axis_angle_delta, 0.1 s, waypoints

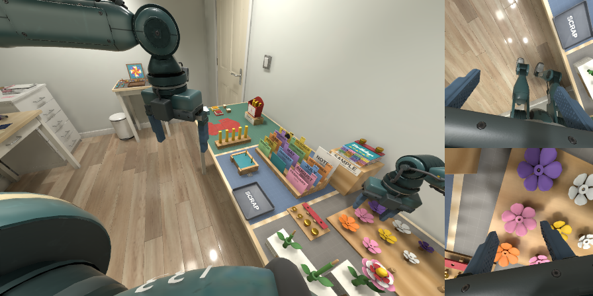R 529 -353 69, -2 1 -100, -27 -96 0, 62. L 353 222 341, 0 0 -100, 0 -100 0, 110. Base. Camera 111 29 551, 74 27 -62, 34 -94 0

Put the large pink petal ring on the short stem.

right position: 0.5 -0.5 -0.1; rotation: -0.11 -0.25 -0.96 3.3
left position: 0.0 0.0 0.0
base: 0.0 0.0 0.0
